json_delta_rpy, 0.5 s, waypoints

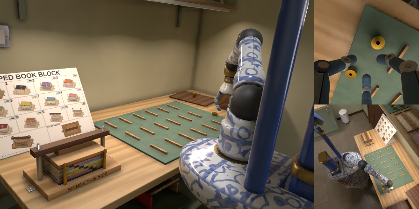R 386 -495 70, 0 0 -100, 11 99 0, 43, tips 0 -30 146, 26 15 147, -25 14 147. Base. Camera -265 772 508, 64 -71 -31, -72 -69 8

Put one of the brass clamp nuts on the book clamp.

{"arm": {"position": {"x": -32.9, "y": 7.6, "z": 0.2}, "rotation": {"roll": -0.1, "pitch": -0.1, "yaw": -2.4}, "thumb": {"thumb_x": 0.0, "thumb_y": 0.3, "thumb_z": 0.6}, "index": {"index_x": -0.6, "index_y": -0.4, "index_z": 0.0}, "middle": {"middle_x": -0.3, "middle_y": 0.1, "middle_z": 0.1}}, "base": {"forward": 0.0, "left": -0.2, "turn_left": 0.0}}
